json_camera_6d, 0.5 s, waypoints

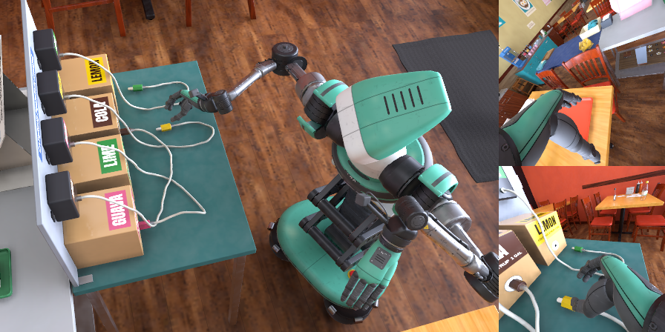R -270 -185 1786, -71 56 43, -34 -80 49, 39, tips 15 20 124, 23 73 126, 6 73 126, -10 40 66, -22 39 60. L 257 267 1212, -7 55 83, 59 -65 48, 96, tips 15 12 123, 21 -106 124, 4 -106 125, -13 -107 122, -28 -104 102. Base. Camera 1457, 6 -55 -83
{"right": {"position": [-0.270, -0.185, 1.786], "rotation": [-0.615, -0.203, -0.762, -0.340, -0.804, 0.488], "gripper": 0.039, "thumb": [0.015, 0.020, 0.124], "index": [0.023, 0.073, 0.126], "middle": [0.006, 0.073, 0.126], "ring": [-0.010, 0.040, 0.066], "little": [-0.022, 0.039, 0.060]}, "left": {"position": [0.257, 0.267, 1.212], "rotation": [-0.805, -0.522, 0.281, 0.589, -0.650, 0.480], "gripper": 0.096, "thumb": [0.015, 0.012, 0.123], "index": [0.021, -0.106, 0.124], "middle": [0.004, -0.106, 0.125], "ring": [-0.013, -0.107, 0.122], "little": [-0.028, -0.104, 0.102]}, "base": [0.000, 0.000, 0.000]}

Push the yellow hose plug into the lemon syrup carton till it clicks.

{"right": {"position": [-0.277, -0.144, 1.809], "rotation": [-0.612, -0.198, -0.765, -0.348, -0.802, 0.485], "gripper": 0.035, "thumb": [0.015, 0.022, 0.125], "index": [0.023, 0.069, 0.126], "middle": [0.006, 0.069, 0.126], "ring": [-0.010, 0.040, 0.066], "little": [-0.021, 0.039, 0.060]}, "left": {"position": [0.257, 0.267, 1.211], "rotation": [-0.805, -0.522, 0.281, 0.589, -0.650, 0.480], "gripper": 0.096, "thumb": [0.015, 0.012, 0.123], "index": [0.021, -0.106, 0.124], "middle": [0.004, -0.106, 0.125], "ring": [-0.013, -0.107, 0.122], "little": [-0.028, -0.104, 0.102]}, "base": [0.000, 0.000, 0.000]}
